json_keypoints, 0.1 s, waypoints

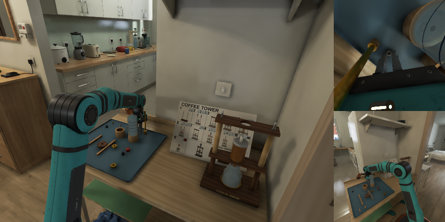R 796 -162 16, 0 0 -100, -65 76 0, 15. Base. Camera -217 -338 676, 90 -1 -44, 1 -100 4
{"arm": {"points": [796.3, -162.4, 135.9, 807.2, -175.5, 15.9, 785.0, -149.1, 16.0]}, "base": [0.0, 0.0, 0.000]}

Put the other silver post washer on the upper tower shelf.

{"arm": {"points": [806.4, -161.2, 165.9, 815.1, -172.6, 46.0, 797.1, -151.8, 45.9]}, "base": [-0.2, 0.4, 0.000]}
